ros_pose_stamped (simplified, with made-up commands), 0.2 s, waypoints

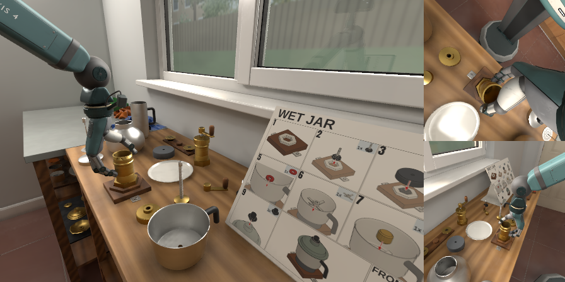R 560 72 883, 60 0 -80, -80 1 -60, 62, tips 15 9 125, 24 86 126, 6 86 126. Base. Camera 398 -480 1152, 62 70 -36, 75 -66 2
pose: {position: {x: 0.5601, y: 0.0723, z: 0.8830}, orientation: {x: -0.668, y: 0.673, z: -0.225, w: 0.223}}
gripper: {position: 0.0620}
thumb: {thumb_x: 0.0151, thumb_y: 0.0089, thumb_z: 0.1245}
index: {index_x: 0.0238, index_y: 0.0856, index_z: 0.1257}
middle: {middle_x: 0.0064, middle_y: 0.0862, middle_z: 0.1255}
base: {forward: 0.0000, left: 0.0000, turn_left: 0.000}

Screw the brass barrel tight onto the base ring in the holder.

pose: {position: {x: 0.5604, y: 0.0723, z: 0.8828}, orientation: {x: -0.668, y: 0.673, z: -0.225, w: 0.223}}
gripper: {position: 0.0462}
thumb: {thumb_x: 0.0150, thumb_y: 0.0187, thumb_z: 0.1245}
index: {index_x: 0.0237, index_y: 0.0820, index_z: 0.1257}
middle: {middle_x: 0.0064, middle_y: 0.0791, middle_z: 0.1245}
base: {forward: 0.0001, left: 0.0000, turn_left: 0.000}
